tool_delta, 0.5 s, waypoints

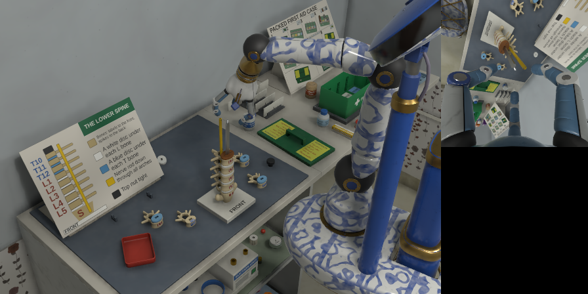R 27 915 1359, -25 94 25, -68 -35 64, 66, tips 0 -41 146, 35 21 146, -35 21 146. Base. Camera 2102, 0 61 79, 100 1 0

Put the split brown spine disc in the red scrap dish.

R500439660500500500501t500500500i500500500m500500500 B500500500
